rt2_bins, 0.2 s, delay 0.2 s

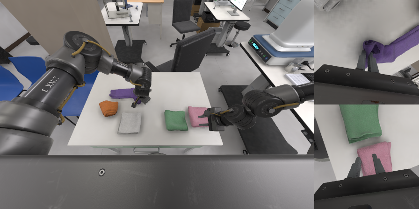R 357 -252 883, 31 31 -90, 94 0 33, 34. L 550 112 818, 33 17 -93, 61 71 35, 8. Base. Camera 119 -1 1434, 53 0 -85, 0 -100 0

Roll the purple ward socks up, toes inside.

0 128 128 128 128 128 128 177 128 128 134 119 135 128 245 128 128 128
